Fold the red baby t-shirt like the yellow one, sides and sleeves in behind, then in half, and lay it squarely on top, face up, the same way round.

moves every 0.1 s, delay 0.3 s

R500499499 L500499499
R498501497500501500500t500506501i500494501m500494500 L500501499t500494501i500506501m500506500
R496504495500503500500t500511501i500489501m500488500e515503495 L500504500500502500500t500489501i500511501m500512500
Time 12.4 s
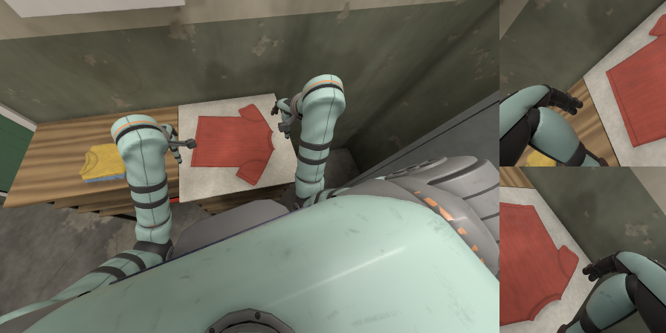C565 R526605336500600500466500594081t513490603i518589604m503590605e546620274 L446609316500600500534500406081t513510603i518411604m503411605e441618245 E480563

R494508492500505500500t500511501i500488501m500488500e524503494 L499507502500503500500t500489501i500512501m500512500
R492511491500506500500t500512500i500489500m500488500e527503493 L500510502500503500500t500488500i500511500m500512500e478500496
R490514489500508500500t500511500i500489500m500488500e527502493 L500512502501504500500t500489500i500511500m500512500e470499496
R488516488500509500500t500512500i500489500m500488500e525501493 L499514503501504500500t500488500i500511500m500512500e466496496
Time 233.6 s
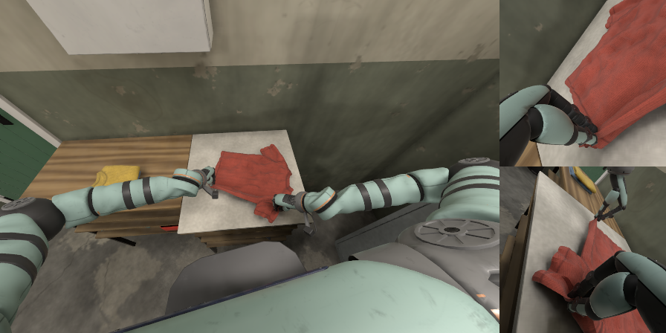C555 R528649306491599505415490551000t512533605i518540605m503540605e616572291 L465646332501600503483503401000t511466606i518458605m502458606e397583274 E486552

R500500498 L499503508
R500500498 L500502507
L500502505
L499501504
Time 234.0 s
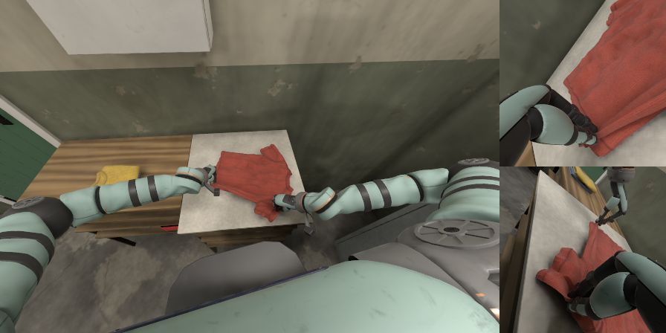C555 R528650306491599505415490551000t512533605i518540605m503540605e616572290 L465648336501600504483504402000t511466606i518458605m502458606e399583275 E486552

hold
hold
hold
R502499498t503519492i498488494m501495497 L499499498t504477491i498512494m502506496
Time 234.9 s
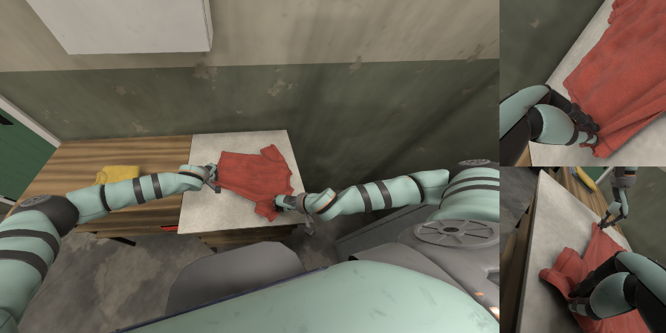C555 R529650305492600505415491551000t511533604i517544605m503544605e617571290 L465649337501600504483504402000t512465605i521457605m503455605e400584275 E486552

R503499496499500498500t500496500i500504499m500503499 L499498496t500504500i499497500
R503499497 L499498496
R504498497 L499499496
R504498496500500499500 L499499496m500500501
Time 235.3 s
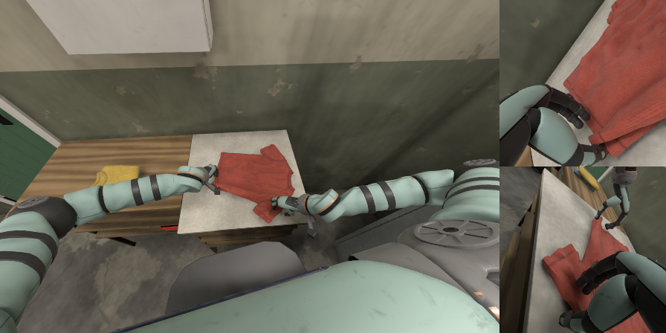C555 R531650304494600504415492552038t513514604i518565605m504565605e618571289 L465649336501600504483504402038t513486604i518435605m504436605e399584274 E486552

R503499496499500498500 L499498496
R503499497 L499498496
R503499497499500499500e500495503 L499498496
R503499497 L499498496
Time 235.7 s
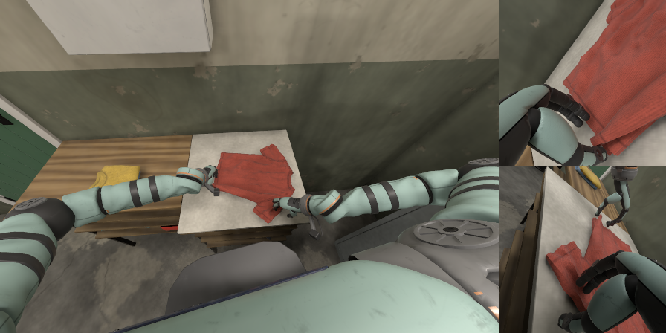C555 R533650303496600503415495552038t513514604i518565605m503564605e618569289 L465649335501600504483504402037t513486605i517436605m504435605e399584274 E486552

R502498498500500499500
hold
hold
hold
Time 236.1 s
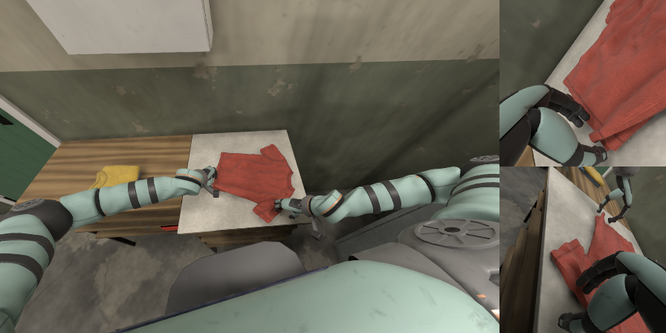C555 R535650302497600502414496552038t513514604i518565605m503564605e619568289 L465649334501600504483504402037t513486605i517436605m504435606e398584273 E486552

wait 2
Le500496502
hold
L499499499
hold
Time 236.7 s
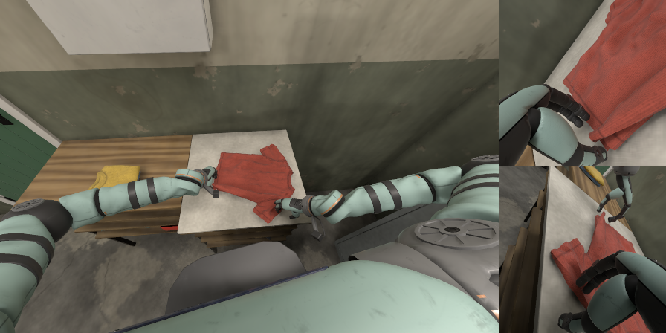C555 R535650302498600502414497552038t513514604i518565605m503564605e619568289 L465649334501600504483504402037t513486605i517436605m504435606e398584274 E486552

hold
R499497499500501500500t500501500i500498500m500499500 L499497499t500496500i500503500m500503500
R499495499500502500500t500505500 L499495498t500494500i500505500m500506500
R498493499500503500500t500501500i500499500 L499494498i500505500
R498493499500503500500 L500493499t500497499i500502499m500501499
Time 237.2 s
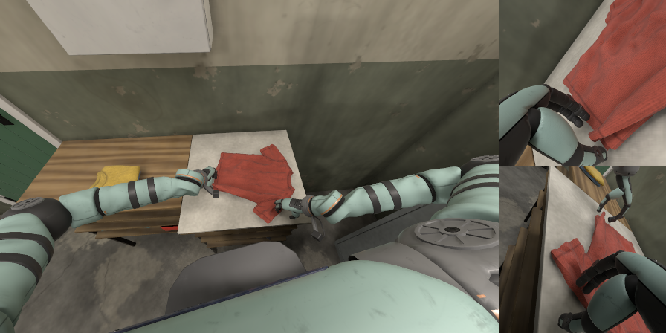C555 R535650302497600502415497552037t513514604i518564605m503564605e619568289 L464649334501600504483504402036t513485605i517437605m504436606e398583274 E486552

R497492499500503500500 L500493499t501491498i500506499m500503499
R497492499501504500500 L499493499t500497499i500502499m500502499
R497492499501505500500 L499493499t500491498i500506499m500504499
R496493499500506500500 L500493499t501487496i500509498m500506499
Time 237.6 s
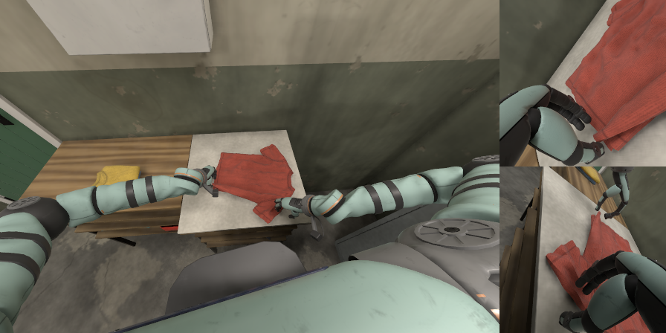C555 R534647302497600502417497556035t513516604i518563605m503563605e619567289 L464647334501600504483504402025t513479604i517442605m504440605e397582274 E486552

R495495499500508500500 L500494499t501487496
R494495500500511500500 L500495498t499508502i500495501m500498501
R493495499500513500500 L500496498i500492502
R493496499500514500500 L500497497
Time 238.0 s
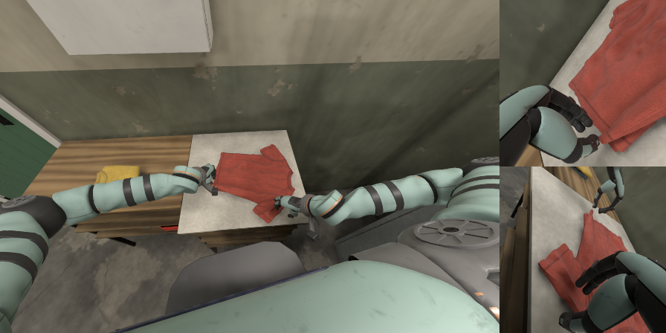C555 R532645302498600503423497564035t513515604i518563605m503563605e618570289 L464644334501600504483504402005t514466601i517451603m504447604e397581274 E486552

R492496499500514500500 L501497496
R490496499501515500500 L501497495
R489496499501515500500e485526501 L501497495
R489496498500515500500e484525501 L502497494501500500500
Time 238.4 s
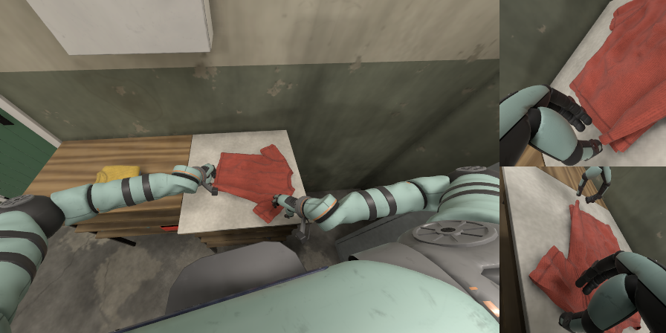C555 R529644302498600502438497579035t513515604i518563605m503563605e616578288 L465643333501600504483504402023t512478604i517443605m504443605e396581274 E486552

R489496499500516499500 L502497494
R489497499500516499500 L503498493
R490498499501516500500 L503498493
R491498500501516500500 L502498494
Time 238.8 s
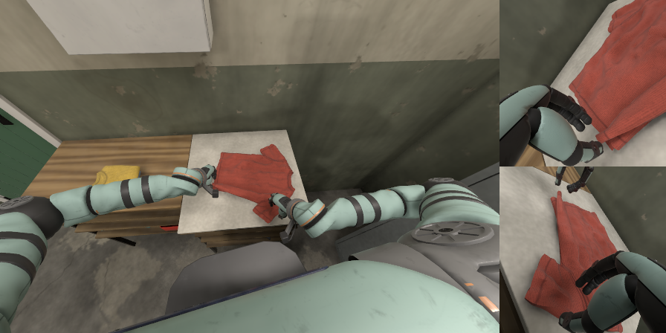C555 R525642302499600503459497591035t513515604i518563605m503563605e609590287 L466642331501600505483505402023t512479604i517443605m504443605e396581273 E486552

R491498500501516500500 L502498495
R492499499501515500500e477527485 L502498496501500500500
R493500499501514499500e478524485 L502499497
R493501499501513499500 L502500497
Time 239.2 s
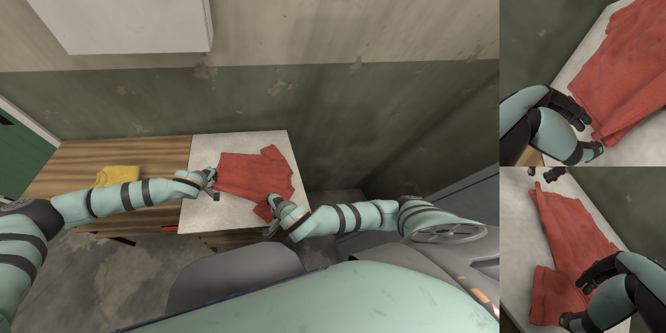C555 R521642303499600503483497598035t513515604i518563605m503563605e600604281 L467642329501600505483505402023t512479604i517443605m504443605e396582273 E486552

R493501500501512500500 L501500497501500500500
R494502500501511500500 L501501498
R495503499501511499500 L501502498501501499500
R495503499502511500500 L502502498
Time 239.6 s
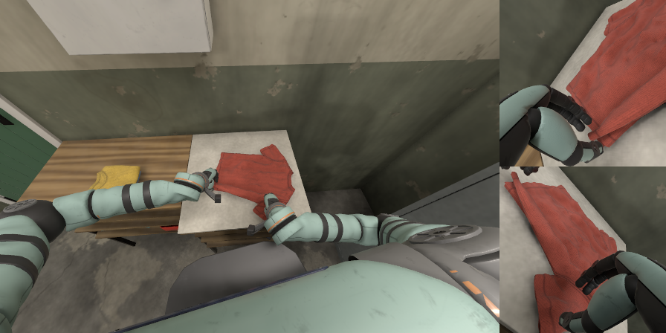C555 R518643303501600504503496600035t513515604i518563605m503563605e590614274 L468643328501600506483506402023t512479604i517443605m504443605e397583272 E486552

R495503499502510500500 L501503498
R496504500501509500500 L501503499501500500500
R497504499501508500500 L501503499
R497503499501508500500e488505493 L501503499
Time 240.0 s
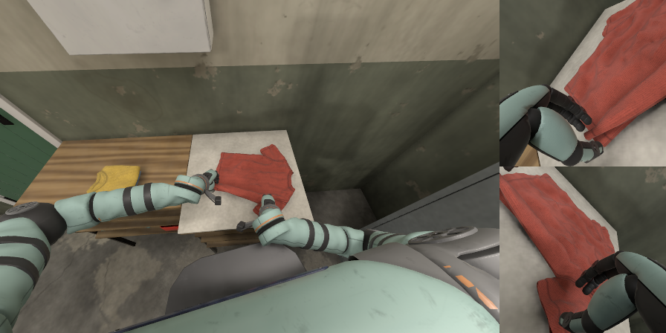C555 R516645303502600505520494598035t513515604i518563605m503563605e582620266 L468644327502600507482507402023t512479604i517443605m504443605e397585272 E486552

R497503499500507500500 L501503499501501500500
R498502500500506500500 L501502499
R498502500501505500500 L501501499
R499502499501504500500 L501501499
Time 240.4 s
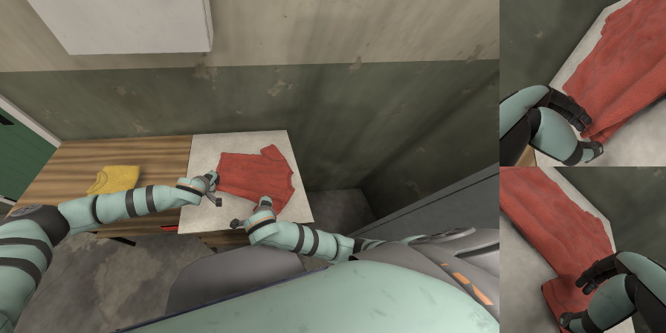C555 R514647303503600505532494595035t513515604i518563605m503563605e576622262 L469646327502600508482509402023t512479604i517443605m504443605e397586271 E486552

Re495502494
R500499499
hold
hold
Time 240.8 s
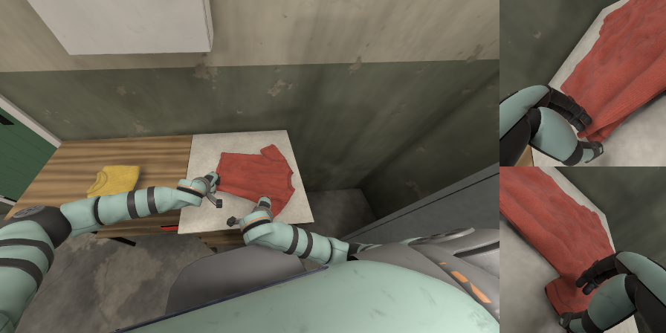C555 R514648303503600506537493593035t513515604i518563605m503563605e573624259 L469647327502600509481509402023t512479604i517443605m504443605e398587271 E486552

L499499497
R500499499 L498500495
R500500498 L498500494
R500501498 L499501494499500500500
R500501498 L499502495
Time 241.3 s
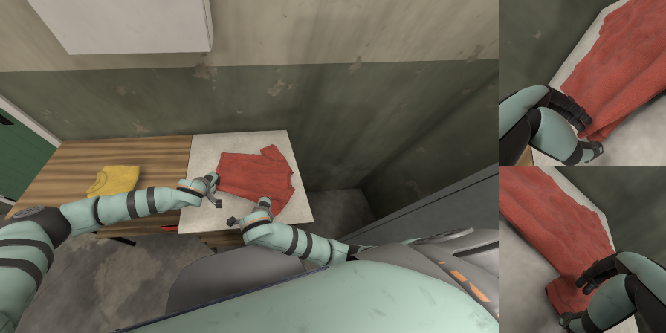C555 R513648303503600506537493593035t513515604i518563605m503563605e573624259 L468647327502600509481509402023t512479604i517443605m504443605e397587270 E486552

R500502499 L499503497
R500503499 L500504499e501499502
R500504499 L501505500
R500504499 L501504501
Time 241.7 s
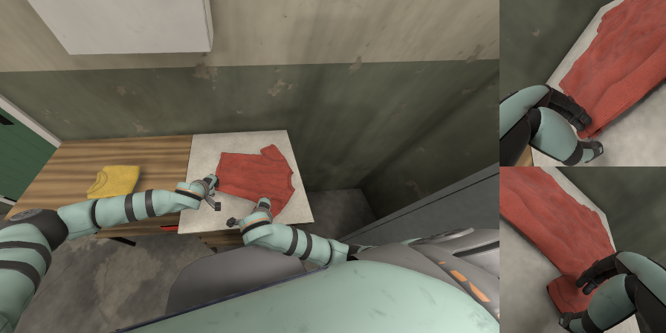C555 R513649303503600506537493593035t513515604i518563605m503563605e574623259 L468648325502600508481508402023t512479604i517443605m504443605e396588269 E486552

R501503499 L501504501
R501502500 L501503502
R500502500 L501502502
R500501499 L501501502
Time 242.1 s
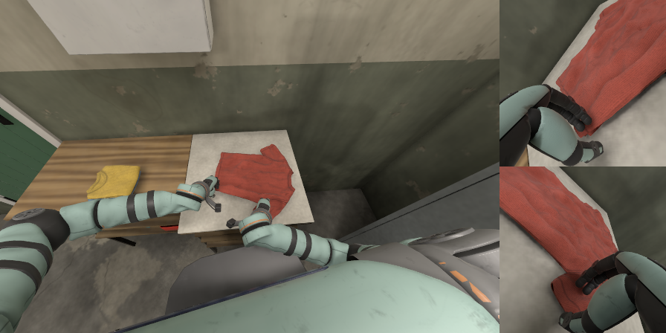C555 R513651303503600506537493593035t513515604i518563605m503563605e574623259 L468651325502600508481508402023t512479604i517443605m504443605e397588270 E486552

R500500499 L500501502m499500500
R500500499 L500501502i501499501
L501501502m499499501
Li501498501
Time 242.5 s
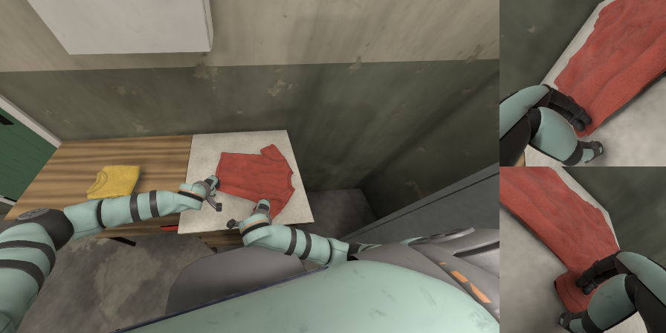C555 R513652303503600506537493593035t513515604i518563605m503563605e575623260 L468652327502600508481508402023t512479604i517444605m504443605e398588270 E486552

L500501500499500500500m500498501
Li500496500
hold
Lm500497501
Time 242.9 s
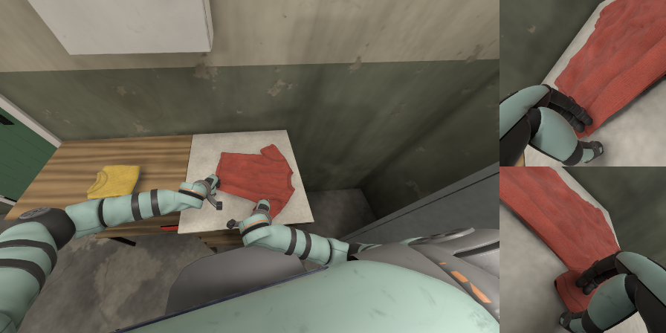C555 R513653303503600506537493593035t513516604i518563605m503563605e574623260 L468652328502600508481508402022t512479604i518445605m503444605e398588271 E486552

L500500500i500496501
L501498500
L501497500
Rt500499501 L501496500m500499501
L501496501
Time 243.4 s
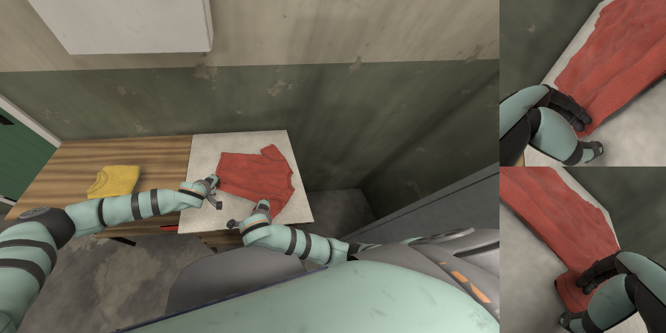C555 R513653303503600506537493593035t513516604i518563605m503563605e574623260 L468652328502600507481508402024t512479604i518442605m503442605e398588271 E486552

L501496502i500500501
L501497504i500502500m500501500
Rt500499500 L501497505m500501499
L502497506i500502499m500501499
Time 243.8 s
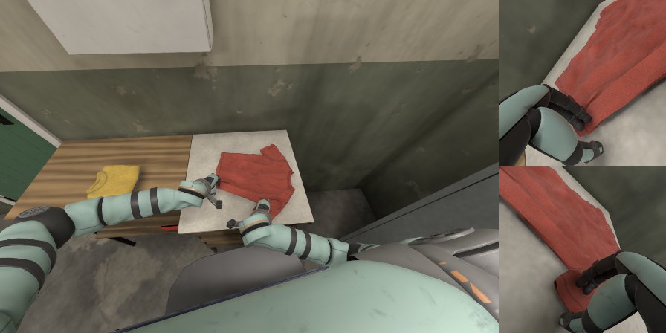C555 R513652303503600506537494593035t512516605i518563605m503563605e574623260 L468651328502600507481507402026t512479604i518440606m503441606e399587272 E486552

L502498507
R501500500 L502498507
L501498507
L501498506
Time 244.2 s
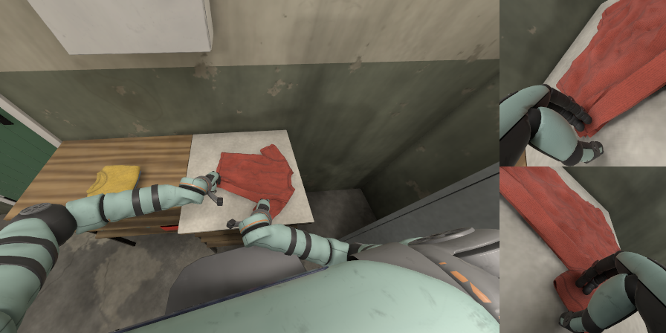C555 R513652303503600506537494593035t512516605i518563605m503563605e575623260 L469650331502600507481507402024t512479604i518442605m503442605e400587273 E486552

L502497505
Rt500499499 L501497504
L501498503
hold
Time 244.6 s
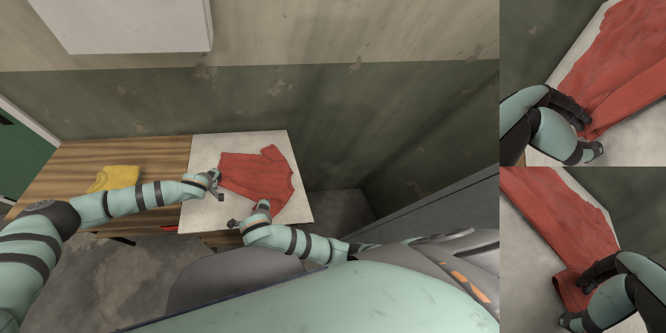C555 R513652303503600506537494593036t513515605i518563605m503563605e575623260 L469650334502600507481507402024t512479604i518443605m503442605e401586275 E486552

hold
Rt500501500
hold
Rt500501501
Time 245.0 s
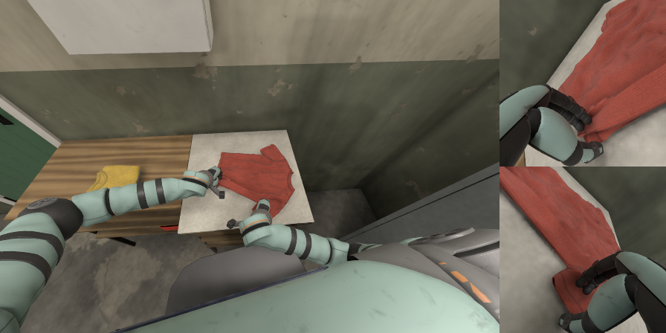C555 R513653303503600506537493593036t513515604i518563605m503563605e575623260 L470650335502600507481507402024t512479604i518443605m503442605e402586275 E486552

L500499500502500500500
L500499502503500500500
R500500499 L499499503505500499500
L499499503506500499500
L499498503508500499500
L499498503509500498500
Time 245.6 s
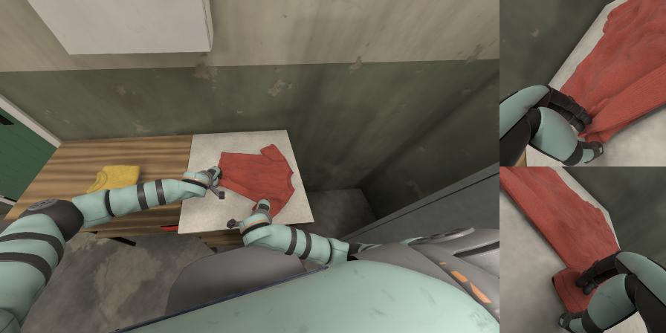C555 R513652303503600506537494593035t513515605i518563605m503563605e575623260 L469650336502599512481512402024t512479604i518443605m503442605e401587274 E486552

L499498503510500498500e498508492
L500499502510500498500
L500500501509500498500
L500500499506500499500
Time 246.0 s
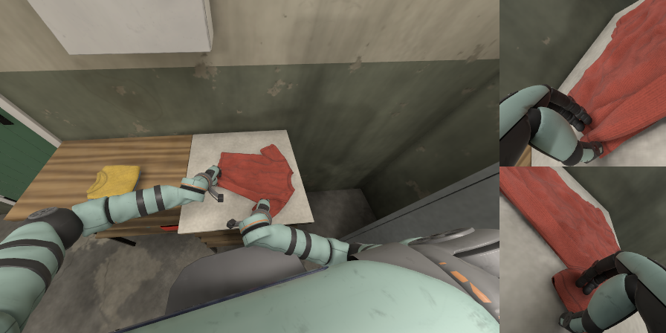C555 R513652303503600506537494593035t513515605i518563605m503563605e575623260 L469650338505597524482525405024t512479604i518443605m503442605e401591271 E486552

L500501499504500499500
L501502499504500499500
L501502499503500500500
L500502498502500500500
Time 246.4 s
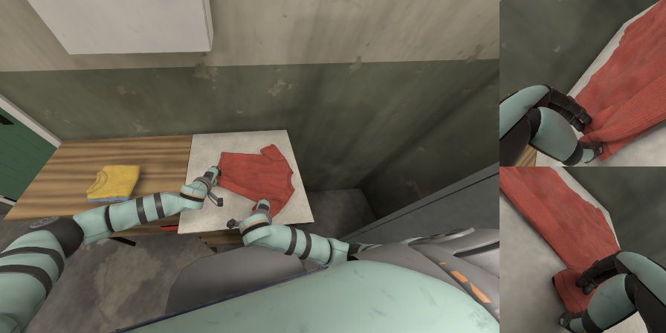C555 R513652303503600506537494593035t513516605i518563605m503563605e575623260 L469650339507594534482534408024t512479604i518443605m503442605e400594267 E486552

Lt501501500
Rt501500499
hold
Lt501503501
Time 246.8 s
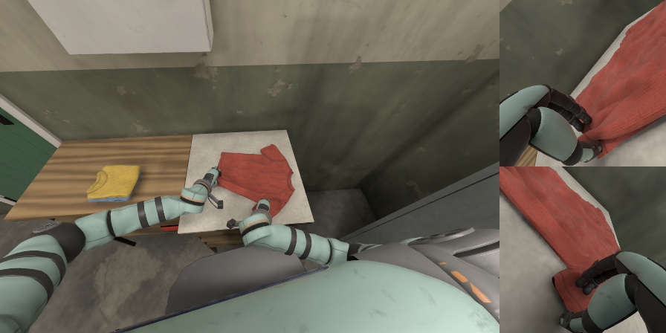C555 R513652303503600506537494593035t513516605i518563605m503563605e575623260 L469651339507593537483538409022t512477604i518443605m503442605e401596266 E486552

hold
Lt501504501
Rt501500501 L500500499502500500500
L500500497503500500500t502505501
L500500496504500499500
L499500495505500499500
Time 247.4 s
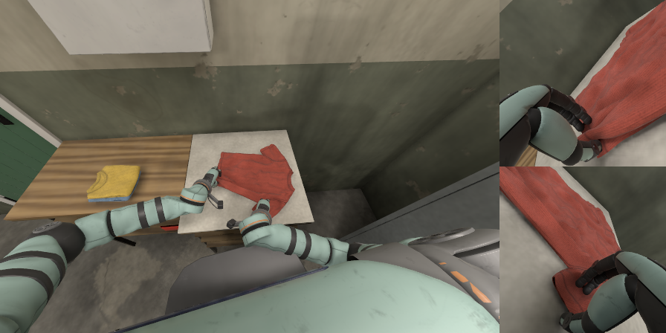C555 R513653303503600506537494593035t513515604i518563605m503563605e575623260 L469651339507592537483538409022t512477604i518443605m503442605e400596265 E486552

L499500494506500499500
L499500493506500499500t500506501
L499500492505500499500
L500500492504500499500t500507502
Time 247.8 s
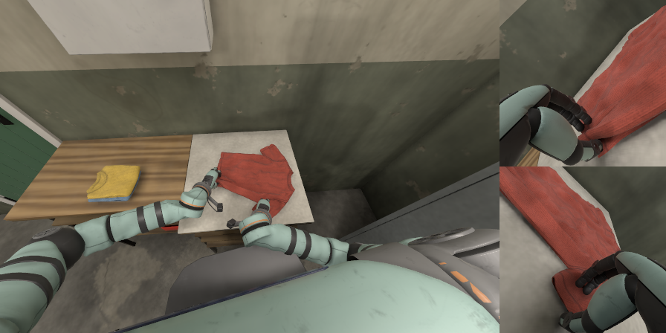C555 R513652303503600506537494593035t513515605i518563605m503563605e574623260 L469651338508590544483544412022t514477604i518443605m503442605e400599261 E486552

L499500491503500499500e498502493
L499500491t499507501
L499500490501500500500t499508501
L499501490501499500500
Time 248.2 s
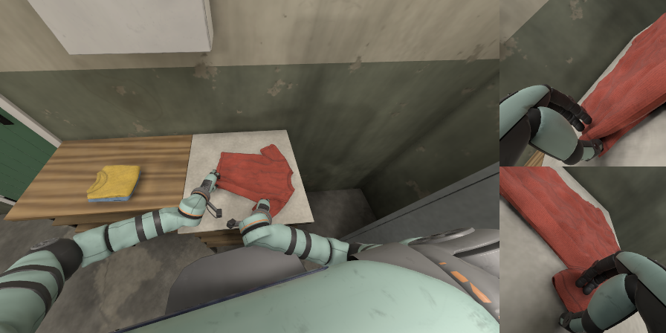C555 R513652303503600506537494593035t513515605i518563605m503563605e575623260 L468650335510586550484551415022t514477604i518443605m503442605e399601258 E486552

L498501490501499500500t499508501
L499501489501500500500
L499501489t499509501
L498501490
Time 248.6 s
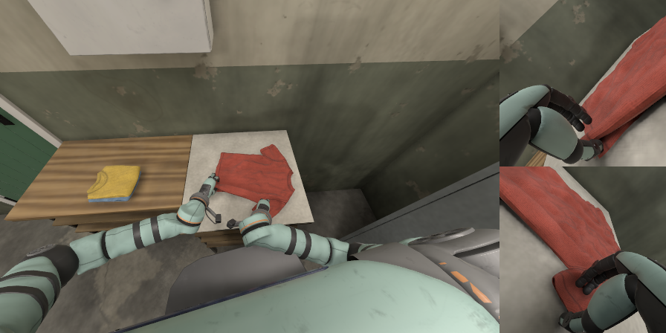C555 R513653303503600506537494593035t513515605i518563605m503563605e575623261 L468651331510585552484552416022t513477605i518443605m503442605e398602254 E486552

L498501490
Rt500500501 L499501490500500500500t500510500
Rt500500501 L499501491
Rt499500500 L499501492e497499497
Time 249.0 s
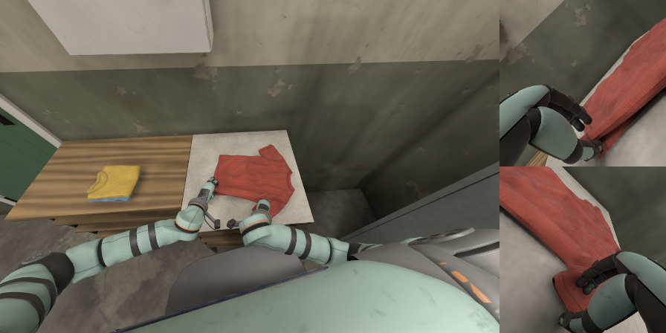C555 R513653303503600506537494593035t513515605i518563605m503563605e575623261 L467651327510585552484553417023t513477605i518443605m503442605e396603251 E486552

Rt500500499 L499501493
L499501494
L499501494
L499501495t500509502
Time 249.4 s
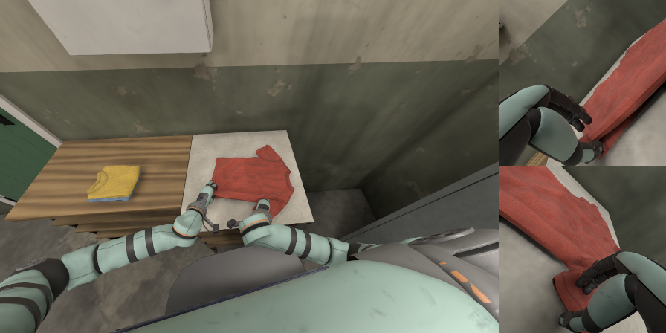C555 R513653303503600506537494593035t513516605i518563605m503563605e575623261 L467651323510585552484553417024t513479604i518443605m503442605e395603249 E486552

hold
L500501498
hold
hold
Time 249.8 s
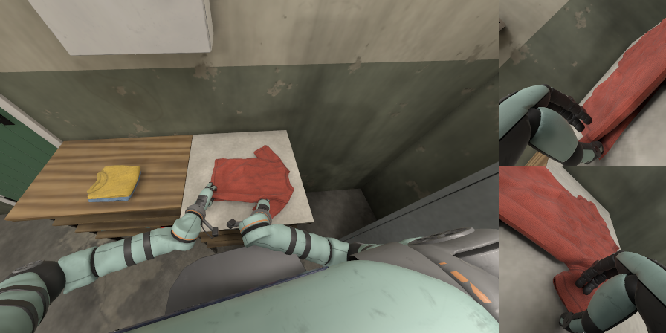C555 R513653303503600506537494593035t513516604i518563605m503563605e575623261 L467650321510585552484553417024t513479604i518443605m503442605e395603248 E486552

L500500500499499500500
Rt500500501 L501499501498497500500
L501498503497496501500
L501498504496496501500
